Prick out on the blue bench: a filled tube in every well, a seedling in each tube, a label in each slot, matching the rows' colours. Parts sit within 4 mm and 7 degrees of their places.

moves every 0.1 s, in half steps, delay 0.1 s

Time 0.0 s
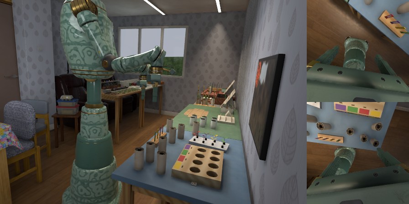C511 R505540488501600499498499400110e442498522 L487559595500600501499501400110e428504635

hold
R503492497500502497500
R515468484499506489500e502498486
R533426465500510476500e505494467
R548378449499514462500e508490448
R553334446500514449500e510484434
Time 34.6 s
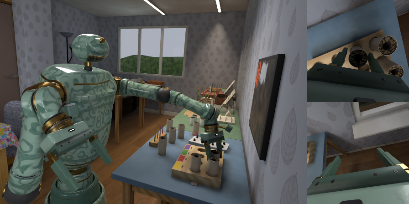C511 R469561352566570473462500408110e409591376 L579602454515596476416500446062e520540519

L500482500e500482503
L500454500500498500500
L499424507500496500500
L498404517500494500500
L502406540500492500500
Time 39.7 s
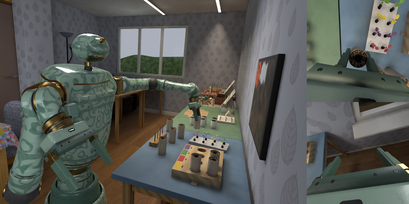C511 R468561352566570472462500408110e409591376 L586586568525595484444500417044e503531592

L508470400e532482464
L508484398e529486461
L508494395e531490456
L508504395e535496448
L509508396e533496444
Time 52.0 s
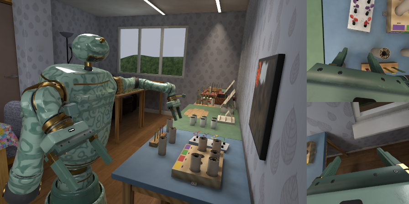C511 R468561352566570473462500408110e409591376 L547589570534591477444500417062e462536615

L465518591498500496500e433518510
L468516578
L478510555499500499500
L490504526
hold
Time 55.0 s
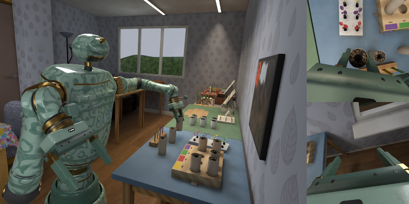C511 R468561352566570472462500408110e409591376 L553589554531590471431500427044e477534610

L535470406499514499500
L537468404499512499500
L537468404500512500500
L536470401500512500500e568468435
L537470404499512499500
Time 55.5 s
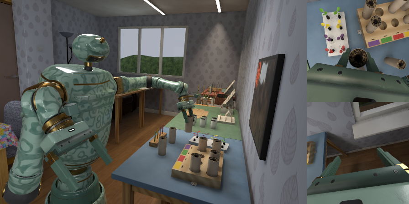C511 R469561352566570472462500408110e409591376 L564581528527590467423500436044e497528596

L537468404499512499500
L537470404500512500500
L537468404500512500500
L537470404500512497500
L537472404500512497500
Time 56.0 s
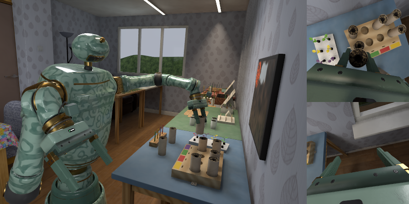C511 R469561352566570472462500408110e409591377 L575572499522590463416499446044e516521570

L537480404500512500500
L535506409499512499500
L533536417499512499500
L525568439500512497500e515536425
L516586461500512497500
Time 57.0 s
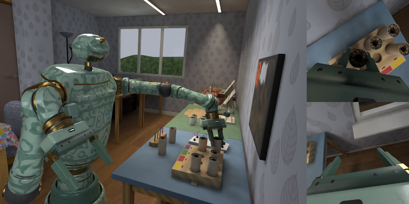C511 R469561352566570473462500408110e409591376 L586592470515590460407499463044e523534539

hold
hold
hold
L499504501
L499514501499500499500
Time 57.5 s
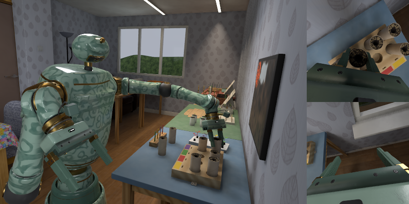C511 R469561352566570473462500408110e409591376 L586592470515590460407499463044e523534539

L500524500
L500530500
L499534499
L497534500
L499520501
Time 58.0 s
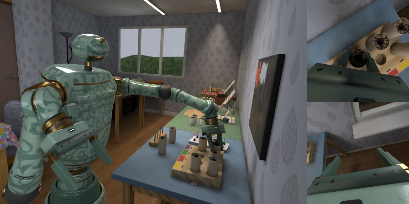C511 R469561352566570473462500408110e409591376 L586600470515590459407499463044e523538539

hold
hold
hold
L500500500500500500518
hold
hold
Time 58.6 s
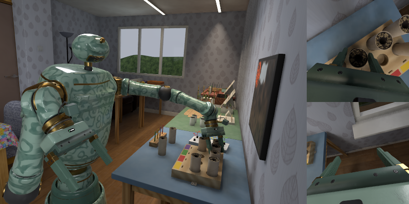C511 R469561352566570472462500408110e409591376 L586602470516590459407499463062e523540538

hold
L497484500
L499456501501500501500e502470504
L495432512504496501500e502452515
L482422527506490502500
L466440550507488504500
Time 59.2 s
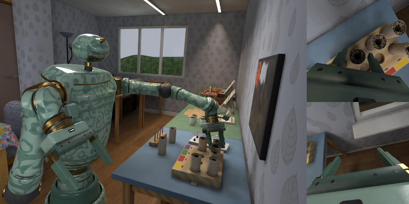C511 R469561352566570473462500408110e409591376 L586594471516591461408499462062e523534540

L452472572509488505500
L442498587509486508500
L439510593509486508500
L436514593509488508500e469486590
L436514593509488508500e465484581
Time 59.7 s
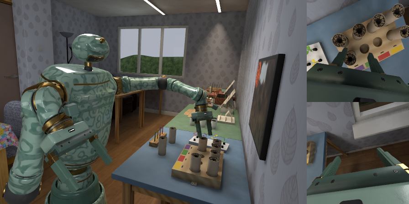C511 R469561352566570473462500408110e409591376 L573587490516594470413499451062e519526562

L436512593510486506500e461492580
L438514592510486506500e457504579
L436514593509486508500e452506575
L436512593509488508500
L435512595510488506500
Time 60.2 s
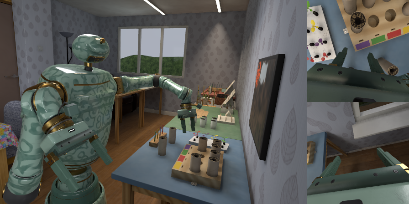C511 R469561352566570473462500408110e409591376 L556590514514597479420499440062e508524584

L438514592510486506500
L443512586510486506500
L449510573507490507500
L463508550506492505500
L483504525
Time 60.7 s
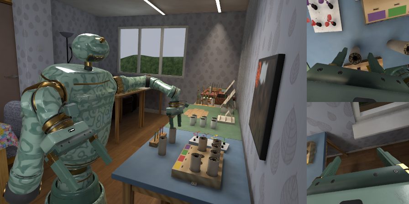C511 R468561352566570473462500408110e409591377 L540594538511599489428500431062e490529602

hold
hold
hold
L499524499
L499548499
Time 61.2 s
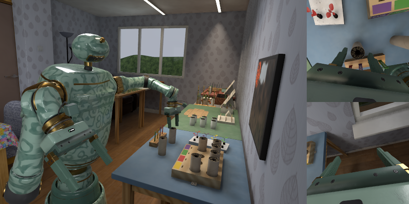C511 R468561352566570473462500408110e409591377 L539594540511599490429500430062e490530602

L497550500
L499538501500500500493
L499524501
L500510500
hold
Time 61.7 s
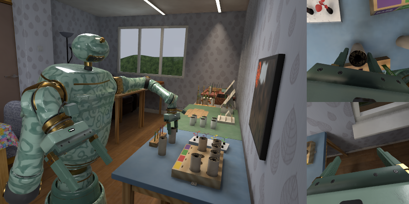C511 R468561352566570473462500408110e409591377 L539605540510599490429500430055e492531601

hold
L499498499500500500487
hold
L500494500
L500470500499502499500
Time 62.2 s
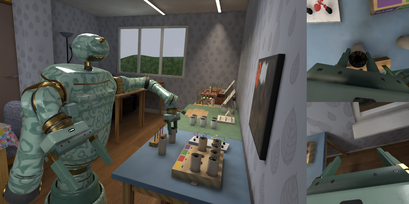C511 R469561352566570472462500408110e409591377 L538605540510599490429500430044e492531601

L501442496499504499497
L509420481500504500500
L518412465501506501500e530466478
L529426440501506501500
L538444421500506500500
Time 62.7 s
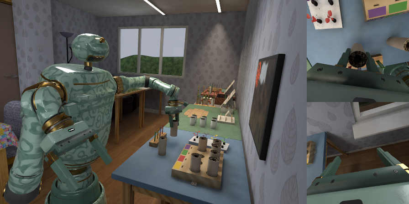C511 R468561352566570472462500408110e409591376 L541587534510599489426500433044e496525597

L541462411500506500500
L545470407500506500500
L545474407500508500500
L547474405499508499500
L545476407499506499500
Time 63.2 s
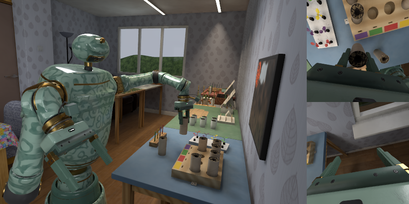C511 R469561352566570472462500408110e409591376 L552579512509599489422500437044e510518580

L545478407500506497500
L547488405500506497500
L544504408499506499500
L537540425499506499500
L526572446499506499500
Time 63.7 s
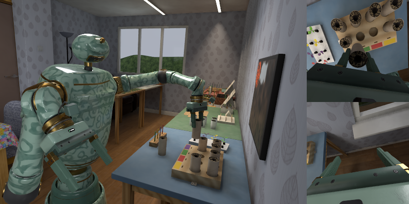C511 R469561352566570472462500408110e408591376 L564575487508599489419500442044e520516553

L515582471499506499500e509542465
L506574490500506497500
L503542500
L500516503
hold
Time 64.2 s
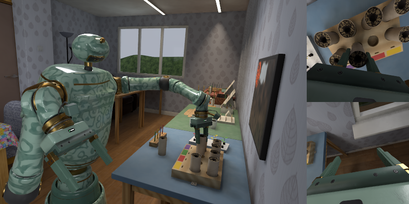C511 R469561352566570472462500408110e409591376 L568592479508599488416500446044e523525543

L499500501
L499500501
L499506501499500501500
L499514501
L499524501
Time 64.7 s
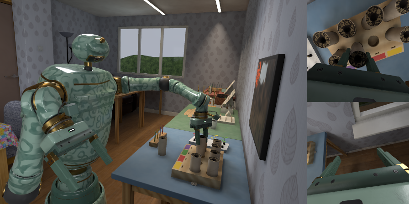C511 R468561352566570473462500408110e409591376 L568594479508599488416500446044e523526543

L499530501
L499534501
L500534500
L499520499
hold
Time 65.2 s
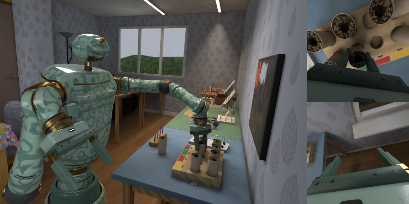C511 R469561352566570473462500408110e409591376 L568602479508599488416500446044e523530543

hold
L499500501500500500518
hold
hold
hold
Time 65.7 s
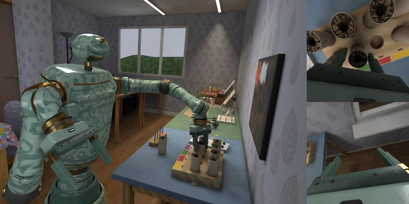C511 R469561352566570473462500408110e409591376 L568602479508599488416500446062e523531543

L500484500
L500456500
L492428503
L478412510e494444522
L457422518
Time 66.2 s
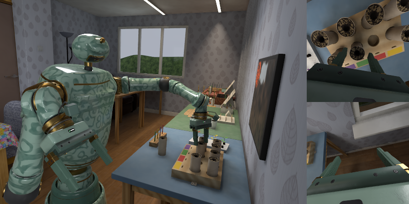C511 R469561352566570473462500408110e409591376 L567592479508599487416500446062e523526544

L429454528
L410488538
L405510541
L402520541
L399522542
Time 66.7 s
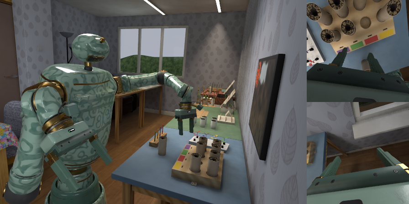C511 R469561352566570473462500408110e409591377 L547585488509599487416501446062e519517560

L399522539
L402522539
L417526533
L442534523
L467530513
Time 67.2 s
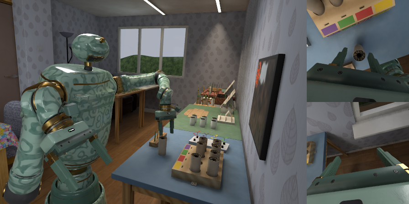C511 R468561352566570473462500408110e409591377 L523591497509599487416501446062e514519573

L488514505
hold
hold
L499526499
L499548499e508520491
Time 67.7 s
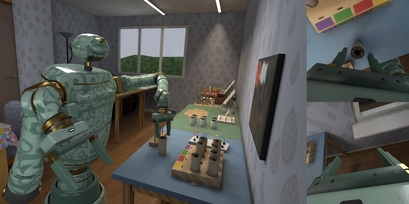C511 R468561352566570472462500408110e409591376 L520594498508599488416500446062e513521575

L499550501e507520493
L500538500499500499493
L499524501
L499510501
L500502500
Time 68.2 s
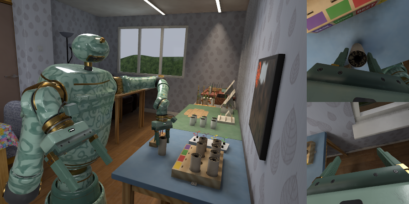C511 R469561352566570472462500408110e409591377 L520605499508599488416500446055e515526573

hold
L500498500500500500487
hold
L500494500500500500497
L504468496
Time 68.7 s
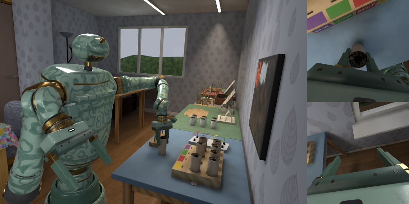C511 R469561352566570473462500408110e409591377 L520605498508599488416500446044e515526573

L512442489
L535436470
L559444445
L575464430
L582480426
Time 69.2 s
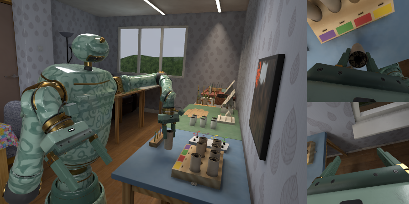C511 R469561352566570472462500408110e409591377 L532591488508599488416500446044e518519564

L585490425
L585494425
L585494425
L582498428
L566510441
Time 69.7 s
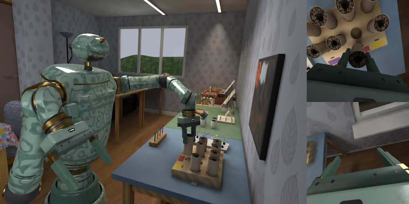C511 R469561352566570472462500408110e409591376 L553589469507599488416499446044e522521545

L547522459
L526518480500498497500
hold
hold
hold
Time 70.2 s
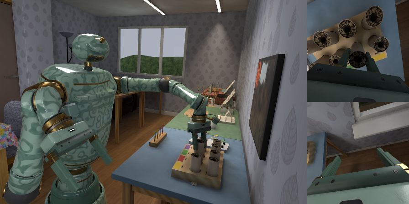C511 R469561352566570472462500408110e409591376 L561593462508599488416500445044e523526531

hold
hold
L500506500
L499514499e500502497
L499524499e500506497
L500530500
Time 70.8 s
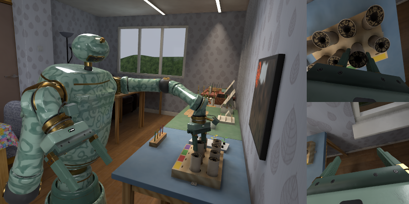C511 R468561352566570473462500408110e409591376 L561594462508599488416500445044e523527531

L500534500
L499534501
L499520501
L499506501
hold
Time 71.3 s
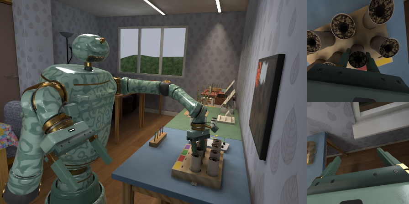C511 R469561352566570473462500408110e409591376 L561602462508599488416500445044e523531530

hold
L500500500500500500518
hold
hold
hold
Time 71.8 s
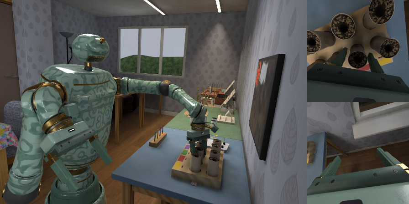C511 R469561352566570473462500408110e409591376 L561603462508599488416500445062e523531530

L499482501
L499456501499500499500
L502426504496500496500
L502406513490498494500
L505410534488498492500
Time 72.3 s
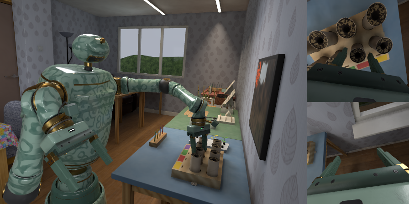C511 R469561352566570473462500408110e409591376 L561594462510599486416501445062e523526532

L508432563487498491500e493462587
L512464586487498491500
L513496597487498491500
L513520600488498492464
L513528603488498492500
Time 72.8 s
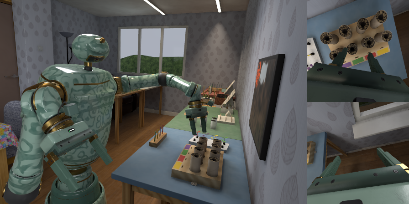C511 R468561352566570473462500408110e409591376 L564580479519595474418501443062e520520557

L513528600487498491500
L512528601487498491500
L513528603487498491500
L515528601487498491500
L513528600487498491500
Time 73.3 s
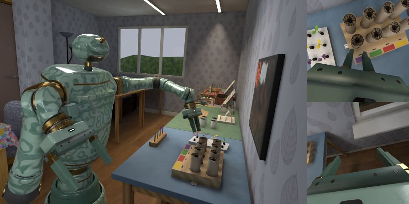C511 R469561352566570473462500408110e409591376 L568588510528588462419501441026e506531587

L513526600487498491500
L512528601487496491500
L513528600487496491500
L515526601490498491500
L515526601490498491500
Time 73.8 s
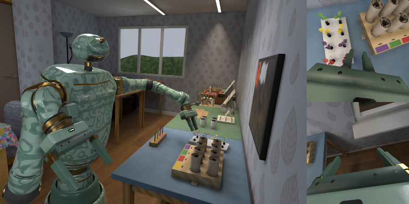C511 R468561352566570473462500408110e409591376 L572595534536581453420500439026e494535599

L512526598487498491500
L512526596487498491500
L516528570491498492500
L520534526494498495500
L524540491496500496500e533510478
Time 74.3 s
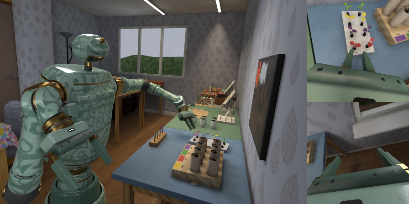C511 R468561353566570473462500408110e409591376 L576603560543572445422500438026e488537604

L525544474e539512471
L523532475e530514476
hold
L500502497
hold
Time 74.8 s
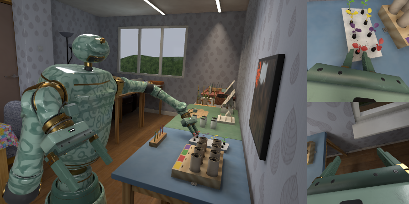C511 R469561352566570473462500408110e409591376 L581611555544570444422500438026e494540599

hold
L508504491
L512508484500500500484
L509508487
hold
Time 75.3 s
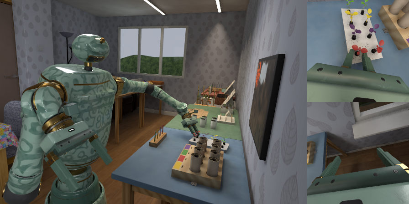C511 R468561352566570472462500408110e409591376 L582612553544570444422500438021e496541598

hold
L499496499
L500476500
L500448497
L498422485500498500500
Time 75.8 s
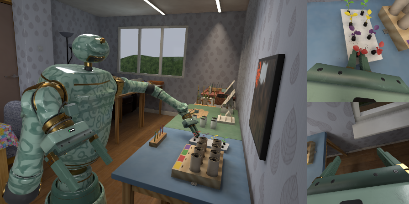C511 R469561352566570473462500408110e409591376 L583611553544571444422500438011e496540598

L497410468
L498414442500498500500
L497428422500496500500
L496446408
L497460401500498500500
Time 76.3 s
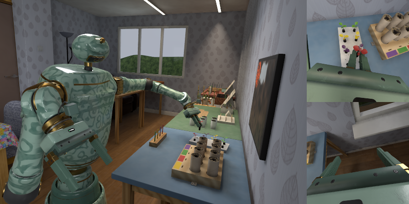C511 R468561352566570472462500408110e409591376 L582590541545571446423500436011e494534600

L496470395499498499500
L495478394499498499500
L494484396500496500500e544482453
L493488393e546480445
L495490391e547482438
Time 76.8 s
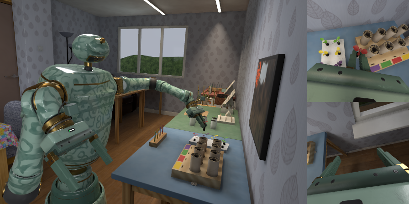C511 R469561352566570472462500408110e409591376 L581583513547571447425500434011e504531590

L493492393499496501500
L493490393
L493490393499498499500
L494492396499498499500
L495492394500496500500
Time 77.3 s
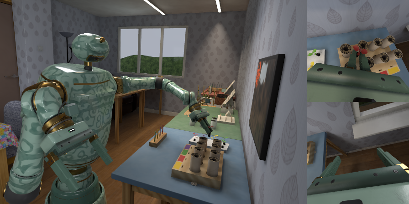C511 R469561352566570472462500408110e409591377 L580581484548571448426500432011e516527572

L495496394500496500500e530492406
L494504398e522496412
L495522424499498499500
L496536454
L499528480
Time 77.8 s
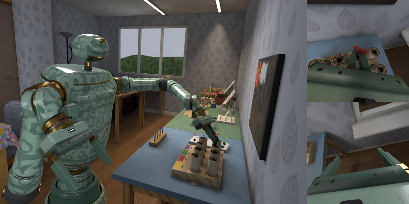C511 R469561352566570473462500408110e409591376 L579582457549571449428500430011e522527549

hold
hold
hold
hold
L499518504
L498532506
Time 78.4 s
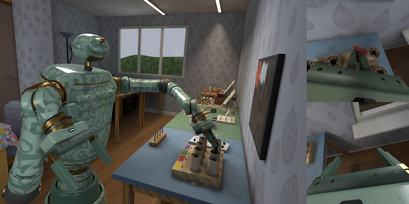C511 R469561352566570472462500408110e409591376 L579586454550570449428500430011e523530546

L499526504
L499510501500500500537
hold
hold
hold
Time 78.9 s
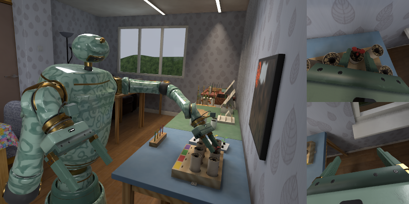C511 R469561352566570473462500408110e409591376 L579591455549570449428500430048e523533546

hold
hold
L483478517
L468456536
L466448563
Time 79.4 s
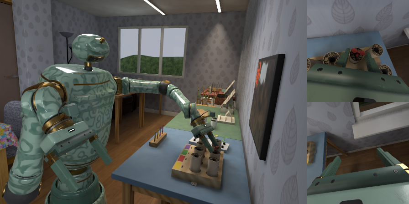C511 R469561352566570473462500408110e409591376 L576588457550570449428500430048e522530551

L468454584e477468586
L485476602
L501498610501500501500
L513518613
L518526609501498501478
